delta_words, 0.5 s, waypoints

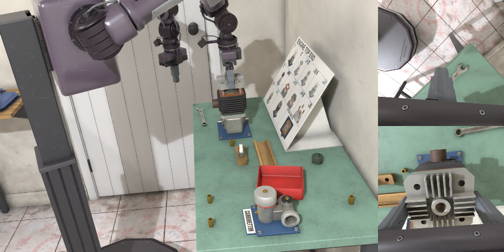R 84 550 1358, 0 100 0, 0 0 100, 94. L -123 605 1561, 0 100 0, 78 0 63, 0. Base. Camera 755, -5 47 88, 99 11 0

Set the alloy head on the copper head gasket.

R down 12 close 10 L right 0 tipaway 0 open 1 B500500500
